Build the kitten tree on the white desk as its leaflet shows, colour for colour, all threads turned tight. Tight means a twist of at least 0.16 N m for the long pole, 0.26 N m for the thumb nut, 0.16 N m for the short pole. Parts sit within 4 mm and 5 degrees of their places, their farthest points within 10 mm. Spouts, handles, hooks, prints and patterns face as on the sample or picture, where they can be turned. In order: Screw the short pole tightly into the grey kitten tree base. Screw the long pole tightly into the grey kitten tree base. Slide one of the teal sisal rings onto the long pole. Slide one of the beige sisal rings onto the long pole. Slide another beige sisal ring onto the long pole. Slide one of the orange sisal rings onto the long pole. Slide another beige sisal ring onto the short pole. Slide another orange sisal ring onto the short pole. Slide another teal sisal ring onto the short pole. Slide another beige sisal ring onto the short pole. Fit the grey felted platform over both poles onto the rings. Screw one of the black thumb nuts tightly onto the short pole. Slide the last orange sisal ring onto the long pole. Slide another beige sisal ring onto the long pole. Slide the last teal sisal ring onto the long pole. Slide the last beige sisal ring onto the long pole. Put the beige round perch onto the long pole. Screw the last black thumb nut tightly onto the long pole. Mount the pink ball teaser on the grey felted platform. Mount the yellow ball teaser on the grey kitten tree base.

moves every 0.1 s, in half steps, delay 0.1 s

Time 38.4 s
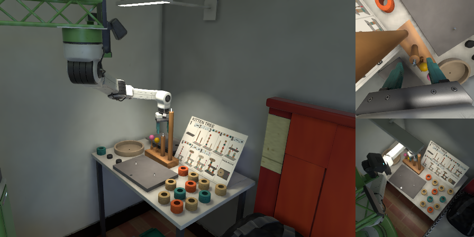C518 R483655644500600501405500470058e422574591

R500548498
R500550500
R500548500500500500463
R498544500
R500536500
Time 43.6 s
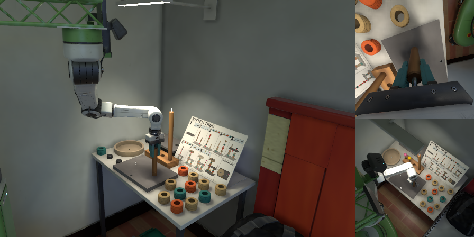C518 R474666586500600500414500448029e393593578

R500504498500610498500e509458533
R500504498500612500500
R500504498500612500500
R500504498500610500500e515460524
R500504498500610500500
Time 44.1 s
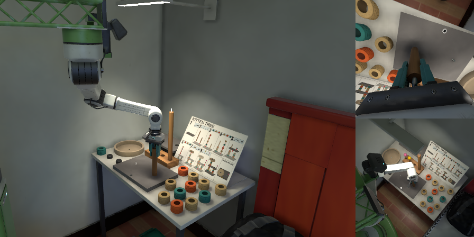C518 R474666586500600500410500544029e395582586

R500504498500610500500
R500504498500610500500e516464520
R500504500500612500500
R500504500498612500500
R500504500500610500500e519468515
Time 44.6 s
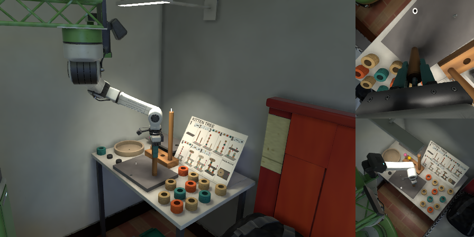C518 R474666586500600500487500599029e400572591

R500504500500610500500
R500504500500610500500
R500504500500610500500e520474511
R500504500500612500500
R500504500500612500500
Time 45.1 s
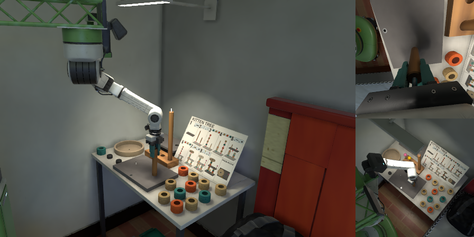C518 R474667586500600500582500558029e405563595

R500504500500610500500e523478507
R500504500500610500500
R500504500500610500500
R500504500500612500500e521480505
R500504500500612500500
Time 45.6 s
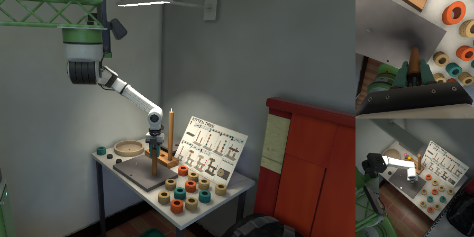C518 R474667586500600500593500463029e410557597

R500504500500610500500
R500504500500610500500
R500504500500604500500e520488502
R500504500500568500500
hold
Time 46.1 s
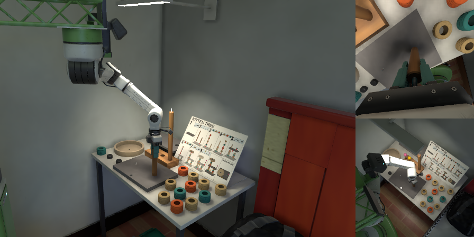C518 R474667586500600500531500405029e413554598

hold
hold
R500504500500500500516
hold
hold
hold
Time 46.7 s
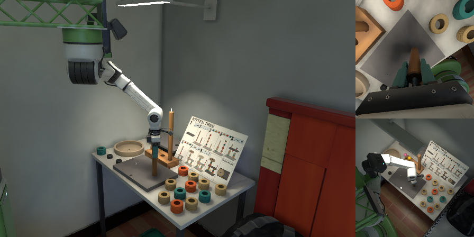C518 R474667586500600500520500402039e413554598

R500500500
hold
R500500500500476500500
R500498500500434500500
R500498500500402500500e490512498
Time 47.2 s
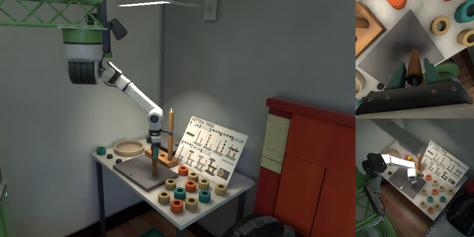C518 R474667586500600500532500405045e413554598

R500500498500392500500
R500500500500390500500
R498498500500390500500e482516496
R498500500500390500500
R500500498500390500500
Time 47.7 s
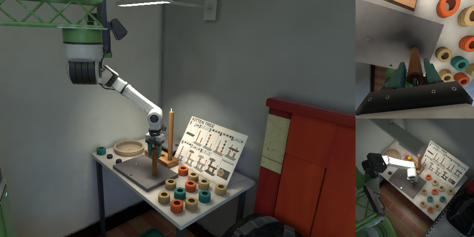C518 R474667586500600500596500474045e409558597

R500500500500390502500e483520494
R500498500500390502500
R500498500500390500500
R500500500502390500500e483524492
R500500500500390500500
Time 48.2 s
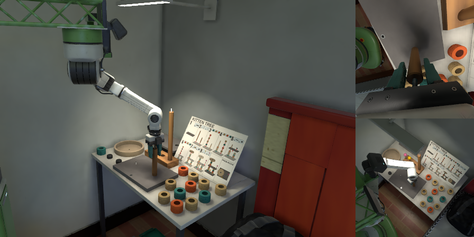C518 R474667586500600500574500567045e404564595

R500500498500390500500
R500498500500390500500e482526488
R500498500500390500500
R500500500500390500500
R500500498500390500500e485534482
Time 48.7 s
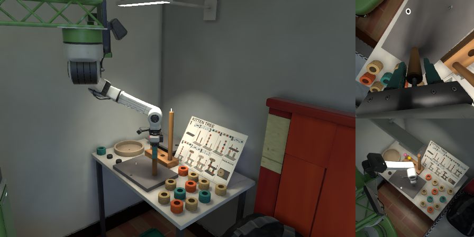C518 R474667586500600500484500599045e400571592

R500500500500390502500
R500498500500390500500
R500500500500390500500e484538478
R500498500500390500500
R500500500500390500500
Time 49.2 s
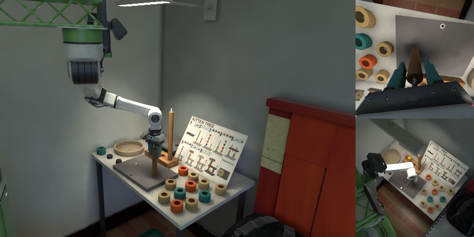C518 R474667586500600500408500540045e395581586

R500500500500390500500e490540473
R500500500500390500500
R500498500500390500500
R500498498500390500500e495544466
R500498500500390500500
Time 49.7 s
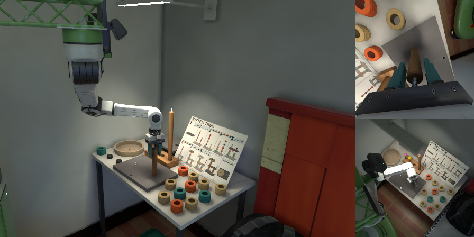C518 R474667586501600500417500444045e393593578

R500500500500390500500
R498500500500390502500e503544458
R500500500500390502500
R502498500502390500500e513556439
R500500498502414500500e514554438
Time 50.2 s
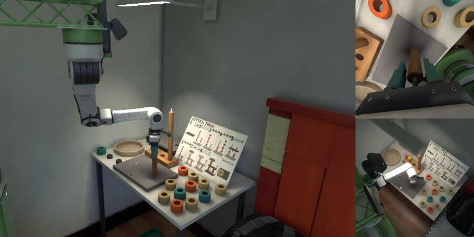C518 R474667586500600500502500400045e393604568

R498500498500456500500
hold
hold
R502498500502502500477
hold
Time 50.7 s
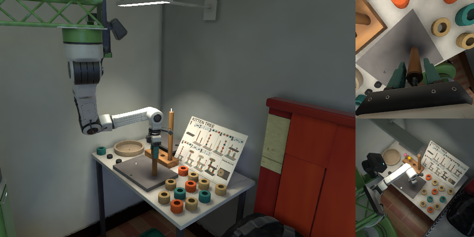C518 R474667586500600500531500405045e395611560

R500500500500500500500
hold
hold
hold
hold
R500500500500500500492
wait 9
R500500500500544500500
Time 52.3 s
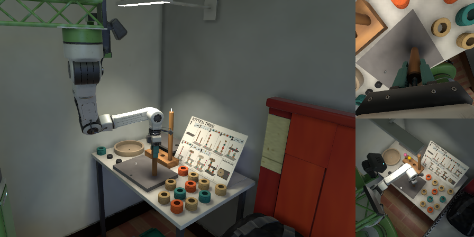C518 R474667586500600500531500405029e395611560

R500500500500590500500e489466543
R500502500500610500500
R500502500500610500500e491452549
R500502500500610500500
R500502500500610500500e498452547
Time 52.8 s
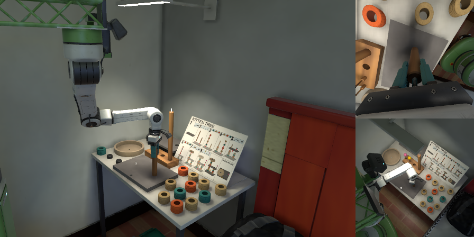C518 R474667586500600500462500408029e393603569

R500502500500610500500
R500502500500610500500
R500502500500610500500e506452538
R500502500500610500500
R500502500500610500500
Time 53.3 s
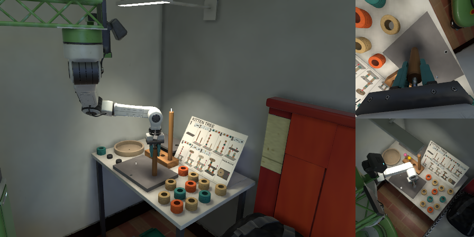C518 R474667586500600500402500482029e393591580

R500502500500610500500e512458529
R500502500500610500500
R500502500500610500500
R500502500500610500500e517460524
R500502500500612500500
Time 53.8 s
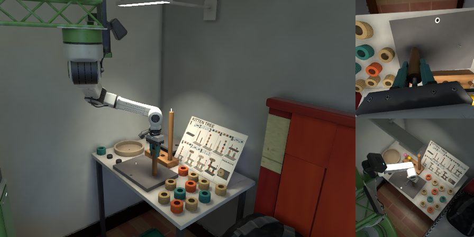C518 R474667586500600500431500573029e396580587

R500502500500612500500
R500502500500610500500e518464518
R500502498500610500500
R500502498500610500500
R500502498500610500500
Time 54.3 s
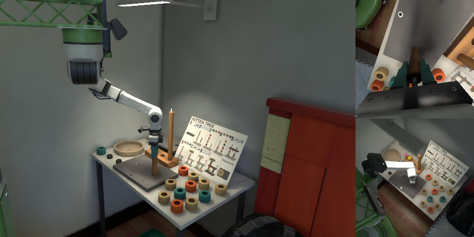C518 R474667586500600500524500597029e401570592

R500502500500610500500e520470513
R500502500500610500500
R500502498500610500500
R500502498500612500500
R500502498500612500500e523476507
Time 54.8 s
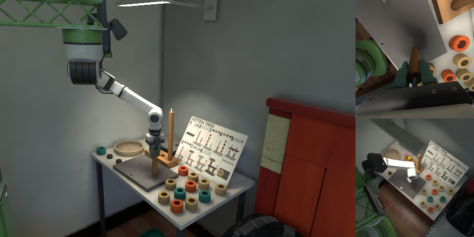C518 R474667586500600500595500532029e405563595

R500502498500610500500
R500502498500610500500
R500502498500610500500
R500502500500612500500e520480504
R500502500500612500500
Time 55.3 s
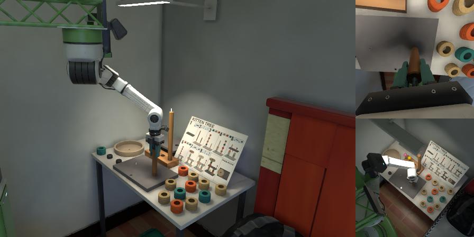C518 R474667586500600500578500438029e410558597

R500502500500604500500
R500502500500566500500
hold
hold
hold
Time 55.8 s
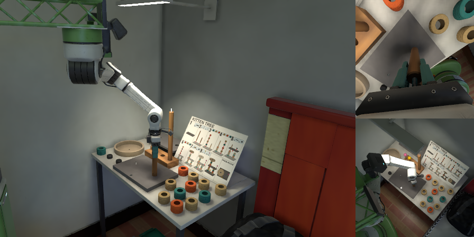C518 R474667586500600500520500402029e412554598

R500502500500500500516
hold
hold
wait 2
R500500498
hold
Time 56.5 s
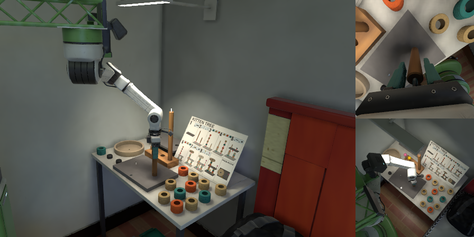C518 R474667586500600500520500402045e412554598

hold
R500498500500476500500
R500498500500434500500e496506499
R498500500500402500500
R500500498500390500500
R500498498500390500500e484516497
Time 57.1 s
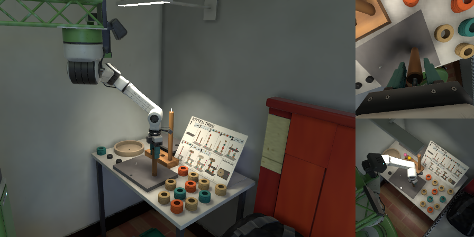C518 R474667586500600500557500418045e411556597

R500500500500390500500
R500500500500390500500
R498500500500390500500e483520494
R500498500500390500500
R500500500500390500500
